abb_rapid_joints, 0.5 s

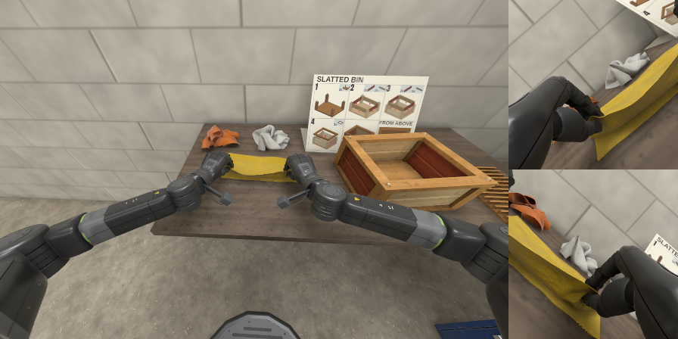R joints 73 43 -83 114 -7 -56 81, 600 -93 40, 62 13 -77, 74 24 64, 0, tips 13 36 124, 24 46 124, 8 49 126, -10 43 56, -22 42 51. L joints 64 47 -71 113 -4 -46 71, 606 122 39, 62 -16 -77, -72 27 -64, 0, tips 12 -40 125, 23 -51 126, 6 -51 125, -10 -43 56, -22 -42 51. Torso joints 184. Base. Head 3 35. Camera 162 5 469, 71 4 -70, 5 -100 -1
T_ROB_R: MoveAbsJ [72.9,43.5,-82.9,113.9,-7.3,-55.5,80.7], vmax, fine, tool0;
T_ROB_R: g_MoveTo 0.0;
T_ROB_R: Set_thumb [13.2,36.4,124.5];
T_ROB_R: Set_index [24.4,46.0,124.2];
T_ROB_R: Set_middle [8.2,48.7,126.1];
T_ROB_R: Set_ring [-10.1,42.5,56.1];
T_ROB_R: Set_little [-21.7,41.6,51.0];
T_ROB_L: MoveAbsJ [63.6,47.5,-70.7,113.1,-4.4,-46.0,71.2], vmax, fine, tool0;
T_ROB_L: g_MoveTo 0.0;
T_ROB_L: Set_thumb [12.3,-40.2,125.2];
T_ROB_L: Set_index [23.0,-51.2,125.9];
T_ROB_L: Set_middle [5.6,-51.3,125.4];
T_ROB_L: Set_ring [-10.0,-43.0,55.8];
T_ROB_L: Set_little [-21.8,-41.6,50.9];
Set_torso [184.1];
Set_base [0.0,0.0,0.0];
Set_head [2.9,35.4];

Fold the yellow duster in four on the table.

T_ROB_R: MoveAbsJ [80.1,42.8,-83.0,111.0,3.6,-53.9,76.2], vmax, fine, tool0;
T_ROB_R: Set_thumb [17.3,59.0,115.9];
T_ROB_R: Set_index [20.3,37.1,121.0];
T_ROB_R: Set_middle [4.7,37.7,120.0];
T_ROB_R: Set_ring [-10.6,42.1,56.6];
T_ROB_R: Set_little [-21.2,41.1,51.5];
T_ROB_L: MoveAbsJ [71.2,46.4,-71.4,110.2,7.4,-46.6,65.4], vmax, fine, tool0;
T_ROB_L: Set_thumb [17.1,-64.2,115.9];
T_ROB_L: Set_index [20.3,-39.5,121.1];
T_ROB_L: Set_middle [5.8,-41.5,120.5];
T_ROB_L: Set_ring [-9.9,-42.6,55.8];
T_ROB_L: Set_little [-21.2,-41.3,51.1];
Set_base [0.0,-0.1,0.0];
Set_head [3.0,35.4];
